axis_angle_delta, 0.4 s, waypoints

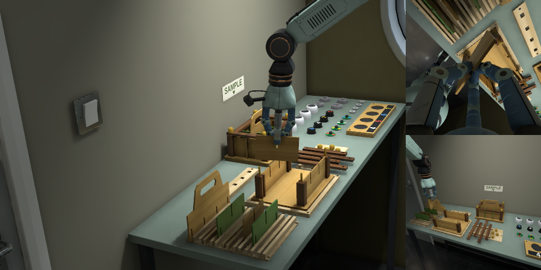R 438 71 222, 7 4 -100, 27 -96 -2, 0, tips 0 -10 147, 5 4 146, -6 4 146. Base. Camera 14 1422 772, 40 -85 -35, -91 -40 -8

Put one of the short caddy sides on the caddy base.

position: 0.8 -3.2 -4.2; rotation: 0.07 -0.03 -1.00 15.4; gripper: 0.6; thumb: 0.0 1.7 -1.0; index: -1.5 -1.4 -1.1; middle: 1.5 -1.3 -1.2
base: 0.0 0.0 0.0
